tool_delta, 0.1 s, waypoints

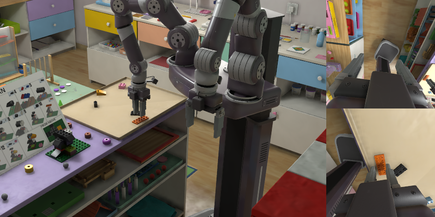R -95 966 1857, 1 100 -1, -76 1 65, 30. L 135 702 1249, 0 100 0, -76 0 65, 94. Base. Camera 1777, 1 45 89, 100 -1 0

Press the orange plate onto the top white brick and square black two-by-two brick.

R500501514500500500500 L500500500500500501500 B500500500
